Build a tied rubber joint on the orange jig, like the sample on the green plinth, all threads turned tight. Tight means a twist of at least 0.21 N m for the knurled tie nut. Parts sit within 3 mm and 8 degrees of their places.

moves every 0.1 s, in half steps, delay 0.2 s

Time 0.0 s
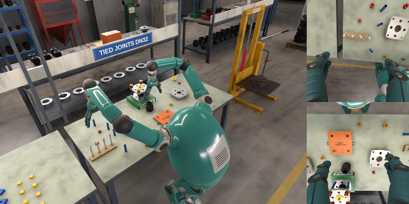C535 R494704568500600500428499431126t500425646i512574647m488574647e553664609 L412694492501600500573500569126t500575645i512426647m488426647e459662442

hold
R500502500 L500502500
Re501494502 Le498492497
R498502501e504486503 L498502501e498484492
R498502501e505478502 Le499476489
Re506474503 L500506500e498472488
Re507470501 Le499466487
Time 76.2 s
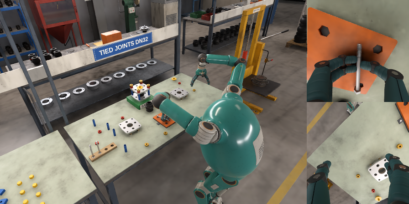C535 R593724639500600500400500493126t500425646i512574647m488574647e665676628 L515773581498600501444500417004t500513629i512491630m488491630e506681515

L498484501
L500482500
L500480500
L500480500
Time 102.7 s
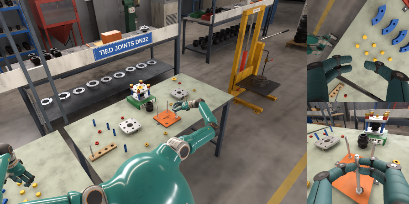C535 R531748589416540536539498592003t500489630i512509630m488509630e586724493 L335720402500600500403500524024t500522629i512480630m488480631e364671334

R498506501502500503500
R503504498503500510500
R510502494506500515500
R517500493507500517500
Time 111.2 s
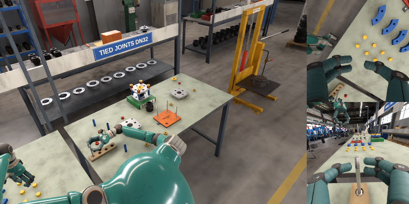C535 R387750487425509434434500575023t500479630i512520630m488519630e502754504 L335720402500600500403500524024t500522629i512480630m488480631e364671334

Rt500503500i500495500m500495500
Ri500495500
Rt500503500i500495500m500495500
Rt500504500i500495500m500495500
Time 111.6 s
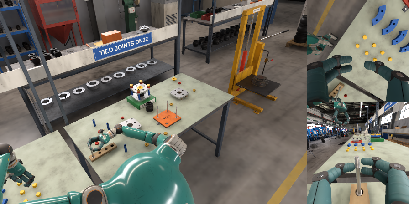C535 R387750487425509434434500575010t500486629i512514630m488513630e502754504 L335720402500600500403500524024t500522629i512480630m488480631e364671334

Rt500499499i500500499m500498500
Rt500501498i500499499m500499499
Rt500504496i500497497m500498497
Rt500507496i500495498m500496497
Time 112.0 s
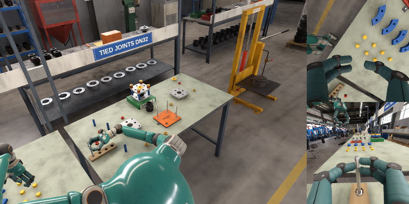C535 R387750487425509434434500575006t500487631i512510631m488510631e502754504 L335720402500600500403500524024t500522629i512480630m488480631e364671334

Rt500506497
hold
Ri500495498m500495498
hold
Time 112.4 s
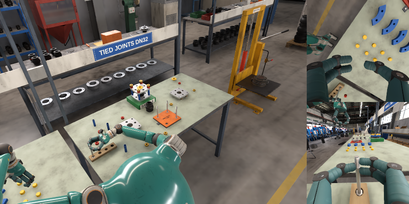C535 R387750487425509434434500575005t500488629i512510630m488510630e502754504 L335720402500600500403500524024t500522629i512480630m488480631e364671334

Rt500506498
R501496502
R505470504500502500500
R515446510502504499500
R547448531503510498500e558474534
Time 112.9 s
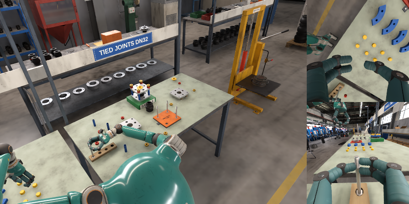C535 R387749487425509434434500575004t500488629i512510630m488509630e502754504 L335720402500600500403500524024t500522629i512480630m488480631e364671334

R581466556503518496500e599480534
R600484568502524495500e621486524
R605492570503526494500
R606494572504524495500
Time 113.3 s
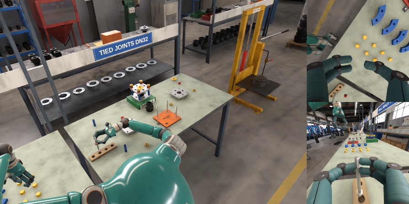C535 R399740496419512443442500582004t500488630i512510630m488509630e514750510 L335720402500600500403500524024t500522629i512480630m488480631e364672334

R604494573503524496500
R604498573502524495500
R604498573503526494500e608464481
R604496573502526495500e603460475
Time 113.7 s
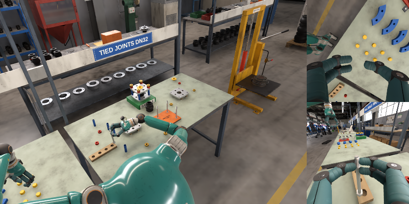C535 R422739512410517460459500591004t500488630i512510630m488509630e540746511 L335720402500600500403500524024t500522629i512480630m488480631e364672334

R603496571502524495500
R603502571501524493500
R603504571501526493500
R604506573501526493500
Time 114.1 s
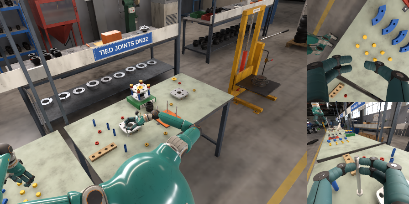C535 R444738528405522478477500597004t500488630i512510630m488509630e562738506 L335720402500600500403500524024t500522629i512480630m488480631e364671334

R602508574501524493500
R602510572501524493500
R603512571501526493500e546482463
R603512571501526493500e539482467
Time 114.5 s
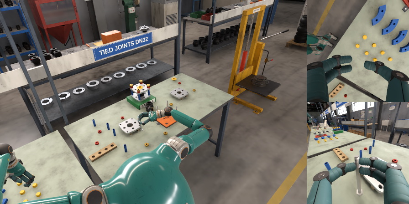C535 R467740544404527496496500600004t500488630i512510630m488509630e577733497 L335720402500600500403500524024t500522629i512480630m488480631e364671334

R602512572499526494500e530488472
R602510572499526494500e524490477
R602512572499526494500e520488482
R597510568499524494500
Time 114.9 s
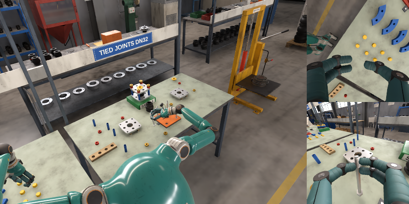C535 R489743560406531514515500599004t500488630i512510630m488509630e586730490 L335720402500600500403500524024t500522629i512480630m488480631e364671334

R586508560499520494500
R561508544500516496500
R536504528501510497500
R519502514499506498500
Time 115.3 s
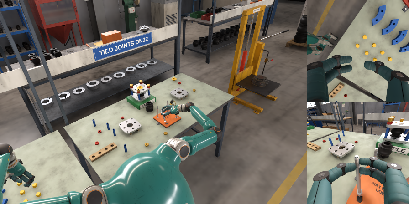C535 R509745574411536529531500595004t500488630i512510630m488509630e589728487 L335720402500600500403500524024t500522629i512480630m488480631e364672334

R508500507
R504500503
hold
hold
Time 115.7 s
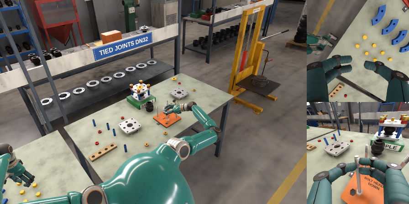C535 R513745577413536532534500594004t500488630i512510630m488509630e589728487 L335720402500600500403500524024t500522629i512480630m488480631e364672334

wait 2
R492506486498498497500
R484512472497496495500
R484514475498496497500
R487516484499496498500
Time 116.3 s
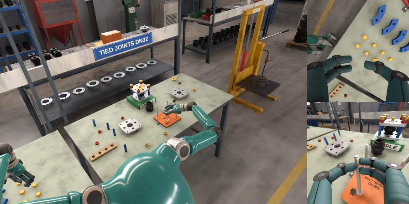C535 R512746576413537531534500594004t500488630i512510630m488509630e589728487 L335720402500600500403500524024t500522629i512480630m488480631e364672334

R490514494
R493510499
R498506501500500504500
R504504500503500510500e500516491
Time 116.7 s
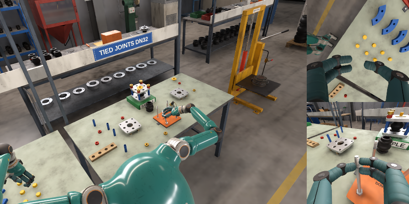C535 R510749572413539529531501595004t500488630i512510630m488509630e590728486 L335720402500600500403500524024t500522629i512480630m488480631e364672334

R511502496505500513500
R517502493505500518500
R521502493508500523500
R521502493509500525500
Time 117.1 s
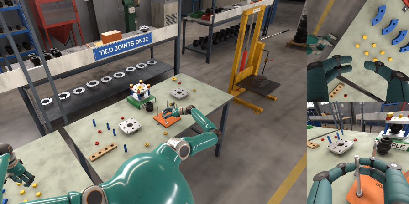C535 R510750572410533529531501595004t500488630i512510630m488509630e589732484 L335720402500600500403500524024t500522629i512480630m488480631e364671334

R517504493506500519500
R511504496505500513500
R506504499502500508500
hold
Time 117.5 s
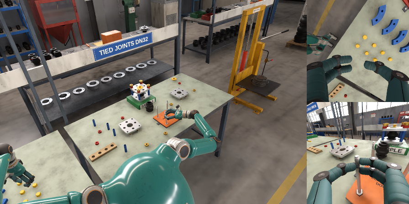C535 R514749570406517531531501595004t500488630i512510630m488509630e587743479 L335720402500600500403500524024t500522629i512480630m488480631e364671334

R502504499
R500504500500500500500
hold
hold
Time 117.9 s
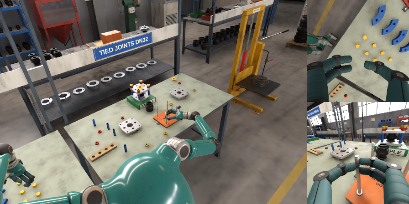C535 R515749570406513531531501595004t500488630i512510630m488509630e586745479 L335720402500600500403500524024t500522629i512480630m488480631e364671334

hold
Rt500503499i500497499m500497499
Rt500501500i500499500m500499500
Rt500498500i500502500m500502500
Rt500497500i500503500m500503500
Rt500496499i500504499m500504499
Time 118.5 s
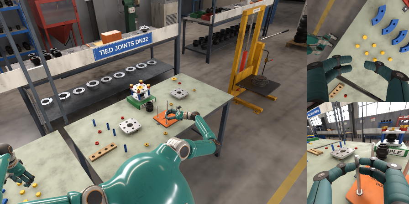C535 R515750570406513531531500595005t500488630i512510631m488510631e586745479 L335720402500600500403500524024t500522629i512480630m488480631e364671334

Rt500492500i500508500m500508500
Ri500508500m500508500
hold
Ri500503500
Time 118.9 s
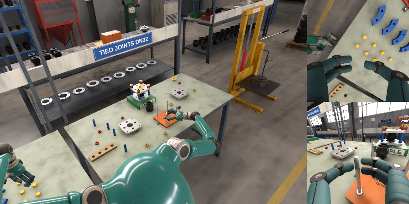C535 R515750570406513531531501595016t500482630i512516630m488515630e586745478 L335720402500600500403500524024t500522629i512480630m488480631e364671334

hold
hold
Rt500500499
hold
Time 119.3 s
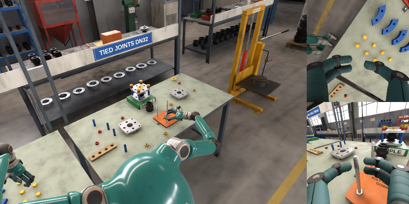C535 R515750570406513531531501595024t500478630i512520631m488520630e586745479 L335720402500600500403500524024t500522629i512480630m488480631e364671334

hold
hold
hold
hold
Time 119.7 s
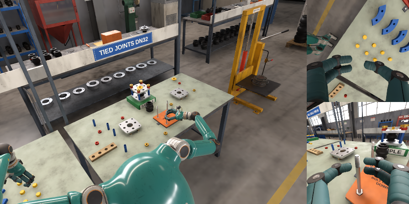C535 R515750570406513531531501595024t500479629i512520631m488520630e586745479 L335720402500600500403500524024t500522629i512480630m488480631e364671334

hold
hold
hold
hold
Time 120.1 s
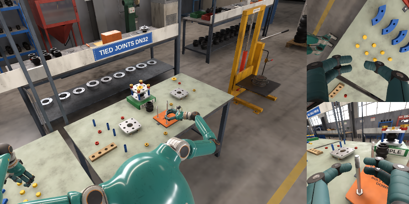C535 R515750570406513531531501595024t500479629i512520631m488520630e586745479 L335720402500600500403500524024t500522629i512480630m488480631e364671334

hold
hold
hold
hold
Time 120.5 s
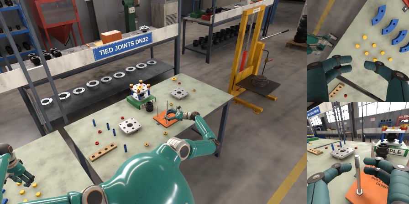C535 R515750570406513531531501595024t500479629i512520631m488520630e586745479 L335720402500600500403500524024t500522629i512480630m488480631e364671334

hold
hold
hold
hold
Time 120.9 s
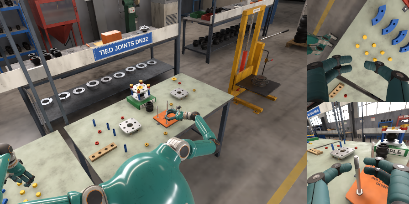C535 R515750570406513531531501595024t500479629i512520631m488520630e586745479 L335720402500600500403500524024t500522629i512480630m488480631e364671334

hold
hold
R500472500
R503442501t500496500i500504500m500505500
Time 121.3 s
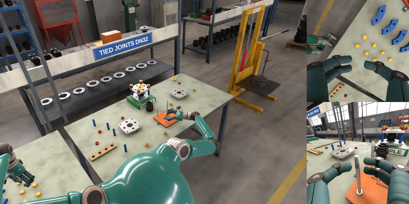C535 R515750570406513531531501595024t500479629i512520631m488520630e586745479 L335720402500600500403500524024t500522629i512480630m488480631e364671334

R507420505498500497500t500488501i500513501m500513501
R517416511493502492500t500485507i500521512m500521512
R533438523483504486500t500477516i500524516m500524516
R549470535476506481500t500474515i500524513m500524513e515416526
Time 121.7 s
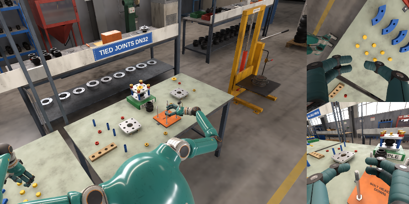C535 R516737571406515531532501595037t500472630i512526631m488527631e589740480 L335720402500600500403500524024t500522629i512480630m488480631e364671334

R556488540475508480500t500471509i500525506m500525506e507418528
R558492539474508478500t500477503i500518502m500518502
R559492536472510479500t500485500i500515500m500515500
R560500531471512477500
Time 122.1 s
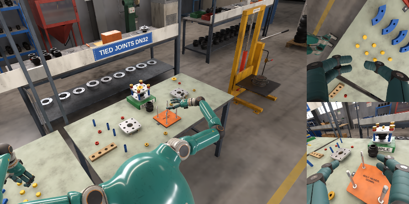C535 R527731578411533531537512592099t500441646i512557647m488557647e592723485 L335720402500600500403500524024t500522629i512480630m488480631e364672334

R558506527471512477500
R559512524473514476500
R557518521475516475500
R556524515474516473500
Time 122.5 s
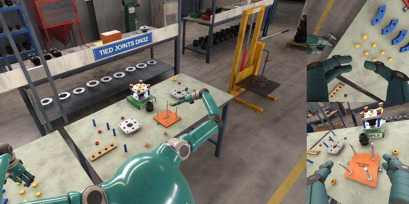C535 R540731584420553529547525585119t500431646i512567647m488568647e589709492 L335720402500600500403500524024t500522629i512480630m488480631e364671334

R554524511472518474500
R553524509472518474500
R552524508474520473500
R550524504476520472500
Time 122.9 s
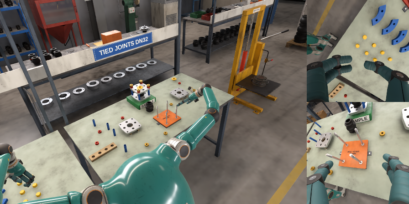C535 R552737587436572525563530572120t500431645i512568647m488568647e583699497 L335720402500600500403500524024t500522629i512480630m488480631e364671334

R548526496475522471500
R544526492475524471500
R538528486476524470500
R534528483478524469500
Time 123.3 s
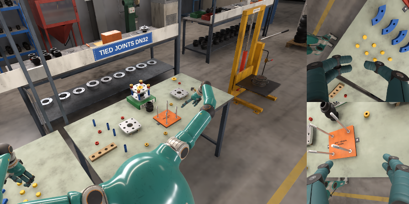C535 R564743587456588518579528555120t500431645i512568647m488568647e577696502 L335720402500600500403500524024t500522629i512480630m488480631e364671334

R532530475480526468500
R527530471480526468500
R522530470481524469500
R514526472485522474500
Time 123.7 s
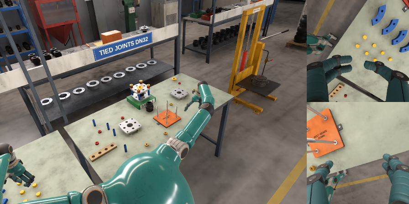C535 R572749583480598509593515535120t500431645i512568647m488568647e576693503 L335720402500600500403500524024t500522629i512480630m488480631e364671334

R511520475488516479500
R508512482492510486500
R502506492497506495500
hold
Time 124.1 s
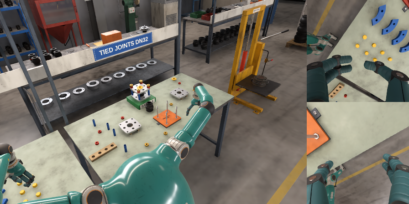C535 R575754577499600501598501520120t500431645i512568647m488568647e576689502 L335720402500600500403500524024t500522629i512480630m488480631e364671334

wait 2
B500499501
B499496503
B498493505
B497490506
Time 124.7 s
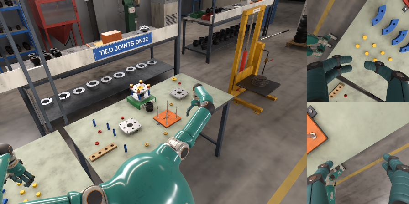C535 R576755576500600500598500518120t500431645i512568647m488568647e576689502 L335720402500600500403500524024t500522629i512480630m488480631e364671334

B497487508
B496484510
B495481512
B494479514
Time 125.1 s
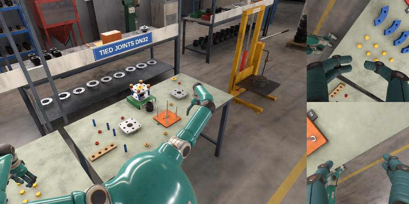C535 R576755580500600500598500520120t500431645i512568647m488568647e578689505 L338720401500600500402500522024t500522629i512480630m488480631e369671334

B494477515
B494474517
B493472518
B492470519
